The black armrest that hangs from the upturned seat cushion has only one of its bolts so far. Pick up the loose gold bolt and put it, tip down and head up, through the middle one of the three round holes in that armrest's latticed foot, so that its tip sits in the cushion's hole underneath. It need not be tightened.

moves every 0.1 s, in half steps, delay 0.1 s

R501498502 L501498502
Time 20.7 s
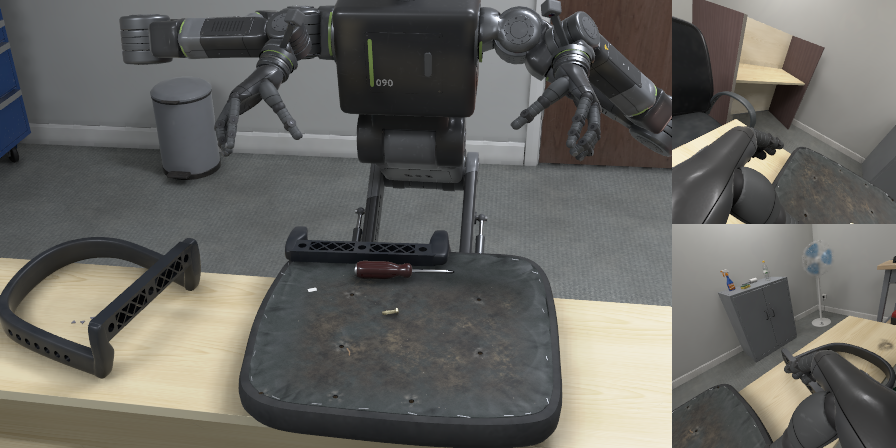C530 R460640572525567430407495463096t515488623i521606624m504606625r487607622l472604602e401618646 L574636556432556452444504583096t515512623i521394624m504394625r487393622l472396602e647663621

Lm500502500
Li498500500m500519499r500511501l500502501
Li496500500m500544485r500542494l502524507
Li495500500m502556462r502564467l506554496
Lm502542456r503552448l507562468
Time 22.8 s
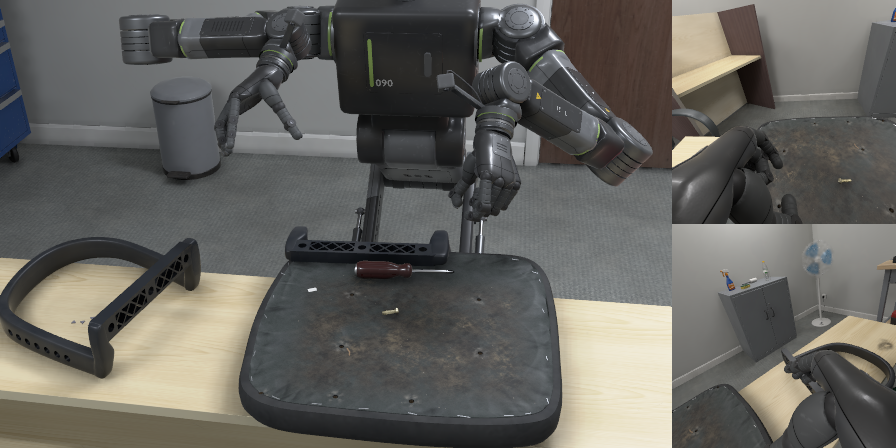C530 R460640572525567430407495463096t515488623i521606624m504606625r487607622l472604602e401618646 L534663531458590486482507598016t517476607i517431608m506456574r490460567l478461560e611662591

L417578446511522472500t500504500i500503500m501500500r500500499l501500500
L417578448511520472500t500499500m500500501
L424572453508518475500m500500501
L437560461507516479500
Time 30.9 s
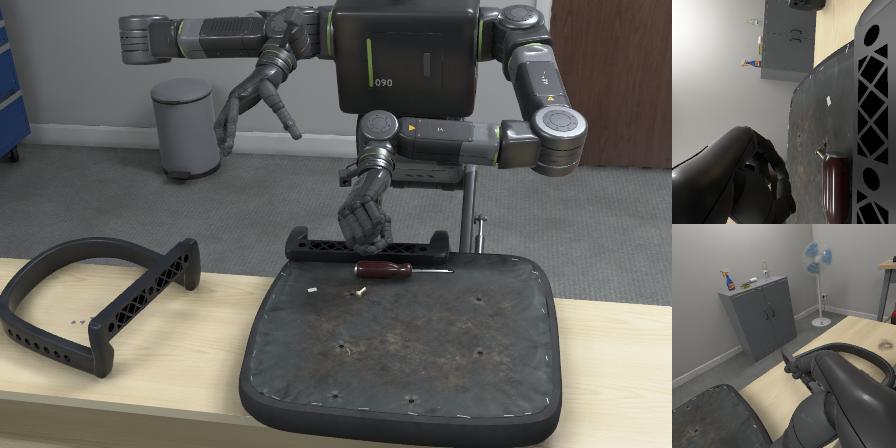C530 R460640572525567430407495463096t515488623i521606624m504606625r487607622l472604602e401618646 L506678539537569438573519566000t517461606i519449608m507456568r490459561l479460555e585651581

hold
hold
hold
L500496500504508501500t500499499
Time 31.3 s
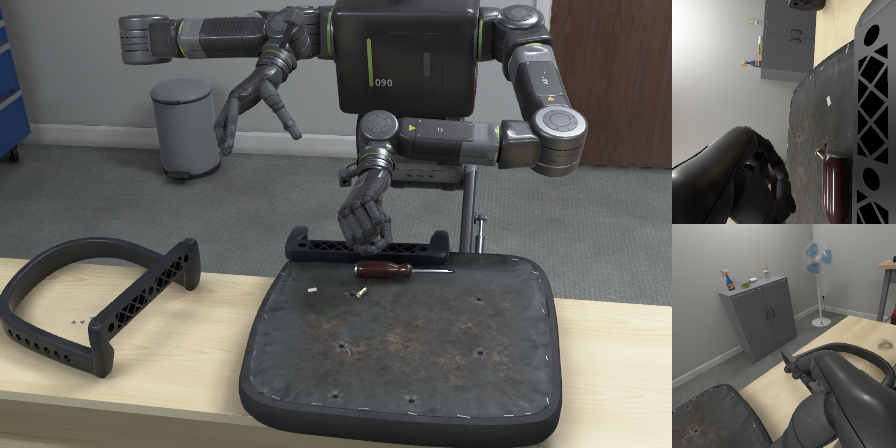C530 R460640572525567430407495463096t515488623i521606624m504606625r487607622l472604602e401618646 L506678539537569438573519566000t517461606i519449608m507456568r490459561l479460555e585651581

L499496498510516499500t500501499i500499499m500500501l500500501
L499494496516526498500t500506500i499492500m500500502r500500502l500500502
L498494494518532497500t500510501i498486500r500501503l500500503
L496494495520536498500t500511502i498487500m500500502l500500502
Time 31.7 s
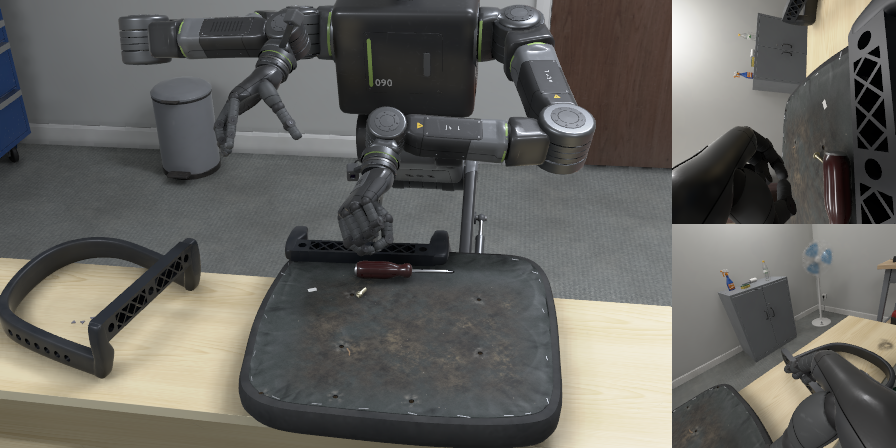C530 R460640572525567430407495463096t515488623i521606624m504606625r487607622l472604602e401618646 L505678538531573439580514558000t517464605i519445607m507457570r490459562l479460556e588650581

L496494495520538498500i499492500m499500502r500500502l500500502
L495494495522538498500t500503500m499500504r500500502
L496494493520536498500
L496496493520536498500t500499499m500500502l500501501
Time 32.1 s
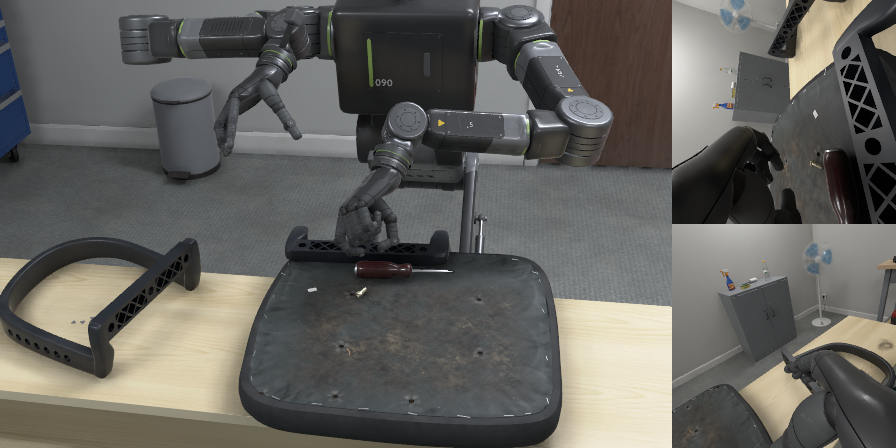C530 R460640572525567430407495463096t515488623i521606624m504606625r487607622l472604602e401618646 L504678537518581444592505538012t517473607i518434607m506457573r491460565l478460559e595646581

L496500493520536497500
L496500493522538496500e505476496
L496502493522536498500
L496502493522536498500
